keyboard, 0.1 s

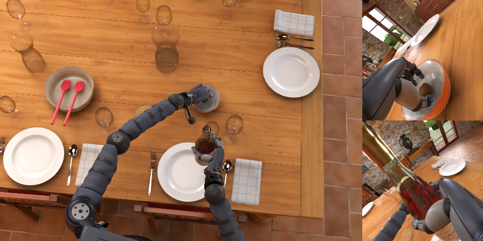R 79 1703 564, -60 38 71, 76 0 65, 63, tips 14 11 124, 20 94 127, 3 84 126, -13 89 122, -28 92 108. L 113 2013 877, 20 95 25, -86 29 -43, 27, tips 15 -18 124, 16 -76 125, 6 -44 74, -10 -41 64, -21 -39 59. Camera 2056, 0 93 36, 100 0 0

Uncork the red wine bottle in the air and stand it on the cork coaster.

R> x15 L> a2 r15 s3 k1 ring 0 0 1
